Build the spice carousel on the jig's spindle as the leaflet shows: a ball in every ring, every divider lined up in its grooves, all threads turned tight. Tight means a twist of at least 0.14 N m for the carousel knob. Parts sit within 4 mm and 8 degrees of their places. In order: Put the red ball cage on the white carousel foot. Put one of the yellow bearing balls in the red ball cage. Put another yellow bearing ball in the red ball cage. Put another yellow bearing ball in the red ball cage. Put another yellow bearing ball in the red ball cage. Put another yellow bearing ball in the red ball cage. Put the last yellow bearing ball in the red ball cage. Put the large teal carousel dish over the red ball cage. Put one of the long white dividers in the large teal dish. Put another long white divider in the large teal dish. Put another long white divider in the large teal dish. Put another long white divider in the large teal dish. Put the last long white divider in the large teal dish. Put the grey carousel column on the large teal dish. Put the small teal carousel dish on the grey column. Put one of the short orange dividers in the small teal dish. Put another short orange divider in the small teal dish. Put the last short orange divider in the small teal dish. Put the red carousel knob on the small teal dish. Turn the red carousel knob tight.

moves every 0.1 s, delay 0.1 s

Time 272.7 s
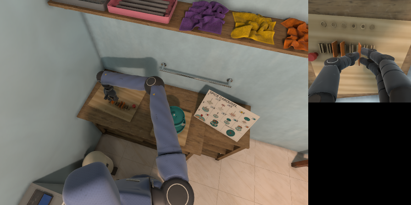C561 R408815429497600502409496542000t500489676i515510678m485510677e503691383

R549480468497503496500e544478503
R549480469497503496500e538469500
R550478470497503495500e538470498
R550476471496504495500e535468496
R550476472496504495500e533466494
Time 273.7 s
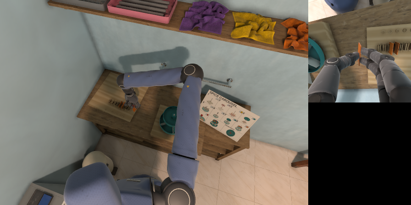C561 R463790399510599494416512553000t500489676i515510678m485510677e550661377

R551475476496505495500e539484486
R551474476496505495500e540484484
R551475475496505495500e541485482
R551477476496505495500e539487481
R552478477496506495500
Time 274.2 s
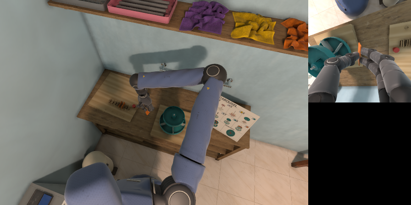C561 R491777386516598488422520560000t500489676i515510678m485510677e573652367

R552480477495507494500e538489479
R552483477495508494500e529474476
R549488478495509495500e518461474
R542494481495508495500e509463478
R533501486496507496500e507480486
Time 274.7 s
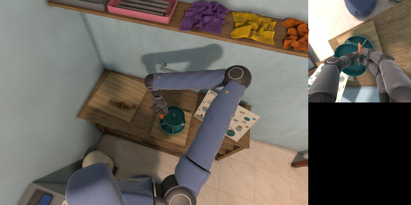C561 R518771374521595478433531568000t500489676i515510678m485510677e587638354

R520507492497504497500e505497496
R508510496e502506502
R501507498
R499502499
hold
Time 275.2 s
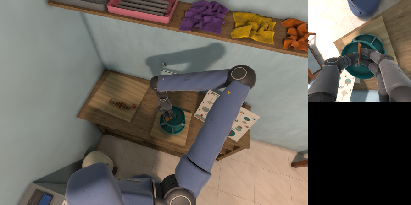C561 R523774372523594475436534569000t500489676i515510678m485510677e588637353

hold
hold
hold
R499499499500501500500
hold
R499498499
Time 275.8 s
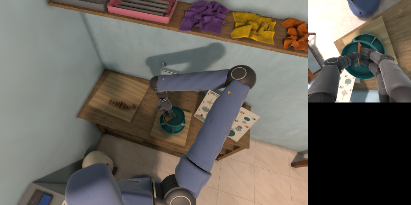C561 R523774372522594474437534570000t500489676i515510678m485510677e588638353

hold
hold
hold
R498499499
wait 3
R499499498500499499500
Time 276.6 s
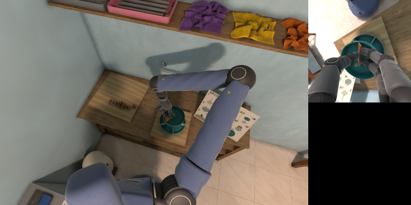C561 R523774372522594474437534570000t500489676i515510678m485510677e588638353

R499501498500498497500
R499503499499498497500
R499504500
R499503499501500500500
R500501498502500501500
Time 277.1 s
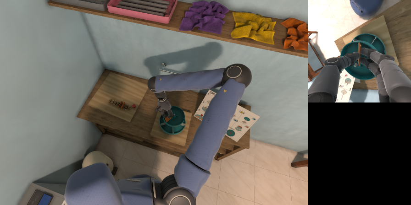C561 R523776372526593474437536568000t500489676i515510678m485510677e585638355

R501499497504500504500
R502498496508500508500
R504497494510500510500
R505497493511500510500
R504498493511500511500e547511467
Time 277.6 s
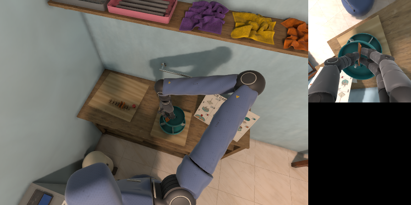C561 R525776371513598488433518572000t500489676i515510678m485510677e602641345

R503499494511500511500
R503499494511500511500
R503501494510500510500e548532465
R504502495508500509500e545539467
R502503497505500506500e531535478
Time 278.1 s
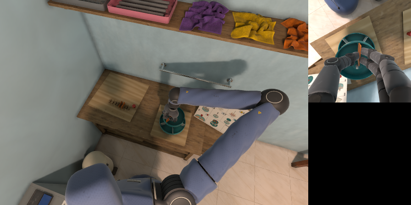C561 R527777369494600506432491573000t500489676i515510678m485510677e625653328

R500503498
R498504500e507516498
R498504500500501500500e505516499
R499505498e505512498
R499503498
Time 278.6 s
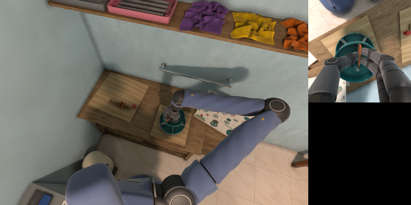C561 R527780369492599508433489573000t500489676i515510678m485510677e629661326

R500501499
hold
R499499499
hold
Rt500508497i500493497m500494498
Rt500503499i500497499m500498499
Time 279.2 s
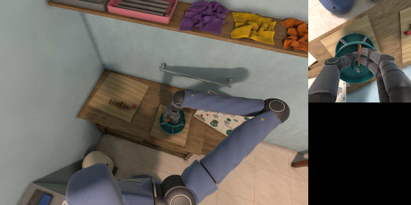C561 R527781369492599508433489573000t500489676i515510678m485510677e629661326

Rt500499500i500501500m500501500
Rt500498500i500502500m500502500
Rt500497500i500503500m500503500
Rt500497500i500504500m500503500
Ri500503500
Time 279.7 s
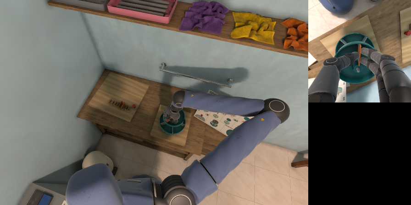C561 R527781369492599508433489573004t500486676i515513678m485513678e629661326

Rt500498500m500502500
Rt500498500i500501500m500502500
Rt500498500i500501500
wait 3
R499489499t500501500i500499500m500499500
R497480500t500505498i500496499m500497499
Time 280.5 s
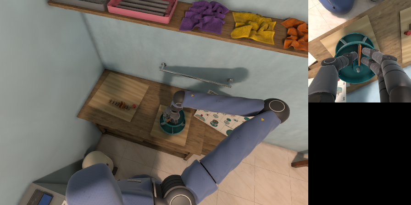C561 R527781369492599508433489573011t500483676i515516678m485516678e629661326

R485479505t500502500i500499500m500499500
R472486513500499499500t500505498i500496498m500496498
R460498521499498499500t500499500i500499500m500499500e464488537
R453510524499497500500t500503499i500497499m500497499e457493542
R451516525500496500500t500506498i500495499m500495499e455499542
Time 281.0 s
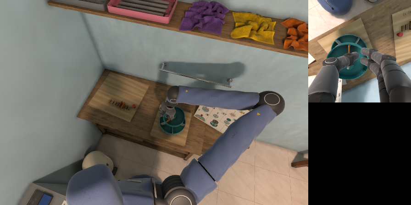C561 R514775376493600507431490572004t500487675i515512677m485513677e613654341

R452518524501495500500i500495498e454504540
R452518523501494500500t500496502i500503501m500503501e456508537
R452519522500494500500i500505502m500505502e455511535
R452521522500494500500e456513532
R452521522501493500500m500502501e455514529
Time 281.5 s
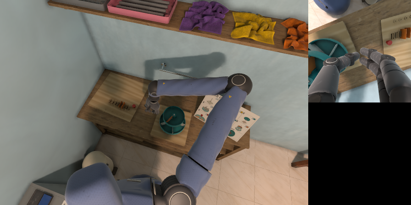C561 R488786390494600505424492565004t500486676i515512677m485513677e586657362

R452522522501493501500e453516527
R453522522501493501500e454516524
R453521522501493500500e454516522
R453521522501493500500e453519520
R453521522501494500500e451520518
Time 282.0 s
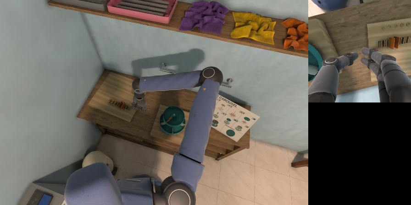C561 R463799402494600504417493555006t500485676i515513678m485514678e559664375

R454521523500494500500e452518515
R455521524501494500500e451519513
R454521525501494500500e451520511
R456520525501494500500e452519508
R461520523501495500500e454521506
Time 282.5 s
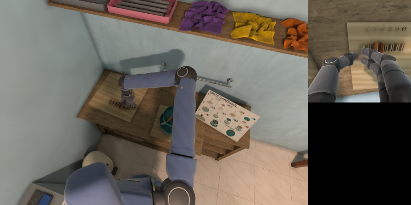C561 R438811416494600502411494545006t500485676i515513678m485514678e531673382

R468519520501496500500e461520504
R477517514
R487515508
R496511503
R500506500501499500500
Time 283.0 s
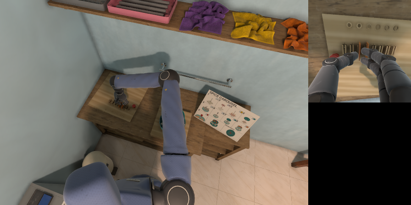C561 R425821424494600502409494541006t500485676i515513678m485514678e517682384

R500501499
hold
hold
hold
R499505500
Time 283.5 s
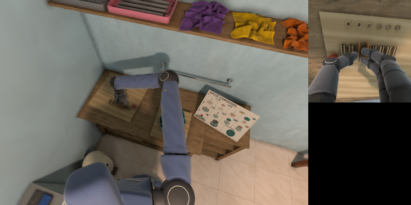C561 R425822424494600502408494540006t500485676i515513678m485514678e517682384

R499511501
R499513500
R499510499501500500500
R499505499
hold
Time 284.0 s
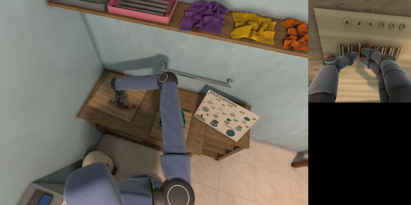C561 R425828425494600503408494540006t500485676i515513678m485513678e516686384

hold
R499499499
Rt500504500i500497500m500496500
Rt500505500i500496500
Rt500505500i500496500m500495500
Rt500499500i500499500m500499500
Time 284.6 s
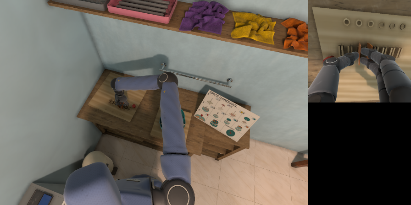C561 R425828425494600503408494540001t500488677i515511678m485511678e516686384

Rt500504498i500497499m500497499
Rt500509496i500494497m500494497
Rt500512494i500492496m500492496
Rt500511495
Rt500511495i500492497m500492497
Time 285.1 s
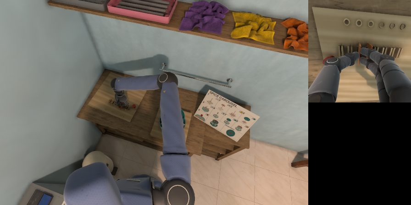C561 R425828425494600503408494540000t500489676i515510677m485510678e516686384

hold
hold
R500489499
R502478498500499500500e503485499
R513472496500495501500
R526471493501490502500
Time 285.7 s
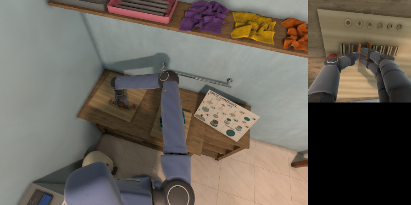C561 R427821424494600503407493537000t500489676i515510678m485510678e520680383

R538474491501486503500
R544478490500483503500e550480494
R547480489500482504500e552480491
R545480490500482504500e553480488
R545480489499482504500e552484486
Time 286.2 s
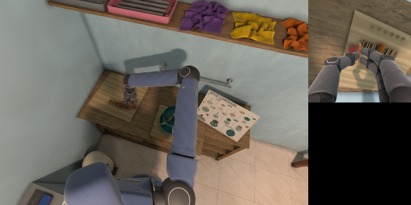C561 R450809419486599502401486507000t500489676i515510678m485510678e548667379

R545478488499483504500e550484484
R545476488499483504500e555494482
R544475488499483504500e557502480
R545475488498483505500e552499478
R543474488497484505500e544491477
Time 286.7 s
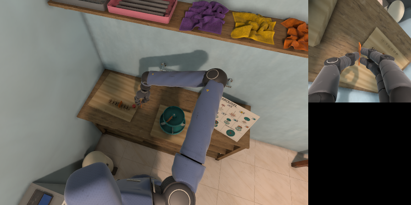C561 R474796413477597495406477476000t500489676i515510678m485510678e578662368

R543471489497485505500e541486475
R542471488497485505500e542496475
R542471487497485504500e540504476
R544471487496485504500
R543471487496485504500
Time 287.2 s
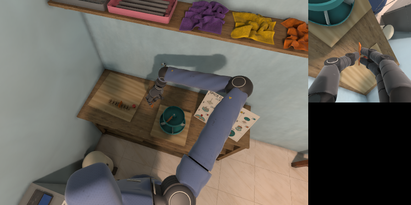C561 R498781406471594484419466452000t500489676i515510678m485510678e601658353

R542473486496484504500e526497479
R543475484495484504500e522501482
R544478483494484504500e516498485
R544481482494483503500e511491487
R544486479494482503500e505488491
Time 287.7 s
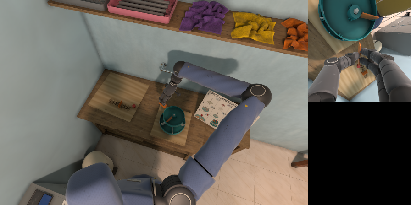C561 R521769397469590468440456434000t500489676i515510678m485510678e614655341

R543492477494482502500
R542497475494482501500
R540501474495483501500e496487498
R537504475495484501500e492485501
R530508479495486500500e490489505
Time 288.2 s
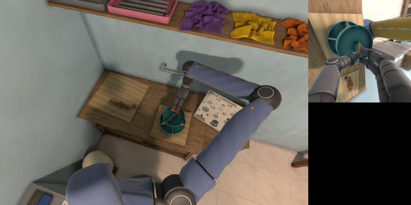C561 R544768383477585452465447423000t500489676i515510678m485510678e616649336

R522511485496489499500
R512512491498494499500
R505511496
R501507498500499499500
hold
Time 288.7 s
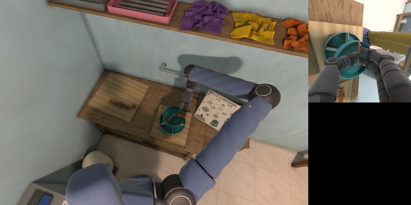C561 R551774379482583447474444421000t500489676i515510678m485510678e614649338

hold
hold
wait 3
R498500498
R497501498500501501500
R497502498500501502500
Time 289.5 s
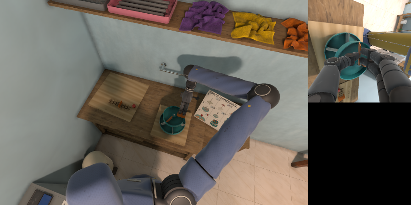C561 R550775379482583447473444421000t500489676i515510678m485510678e615650338

R498503498
R498503499t500510496m500491496
R498501499502500500500
R498499498505500498500
R498498495509500497500
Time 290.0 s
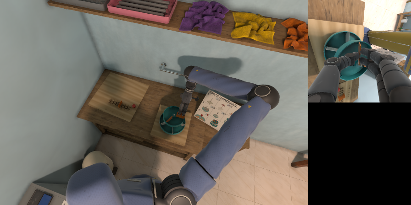C561 R550777379480584449474445421000t500489676i515510678m485510678e617651336

R497496493513500496500
R497496492514500495500
R497497492514501495500
R496498492514501496500e519513481
R496499492514500495500e519514482
